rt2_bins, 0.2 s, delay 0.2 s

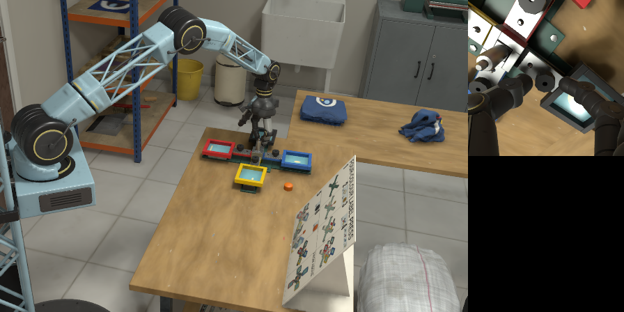R 872 239 75, 1 -4 -100, -1 100 -4, 33, tips 0 -30 175, 30 120 161, 0 27 178, -30 120 162. Base. Camera -27 -1409 1117, 37 77 -52, 92 -39 7

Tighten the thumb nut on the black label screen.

0 128 128 128 128 128 128 199 128 128 128 128 127 129 128 128 128 128 128 128 128 128 128
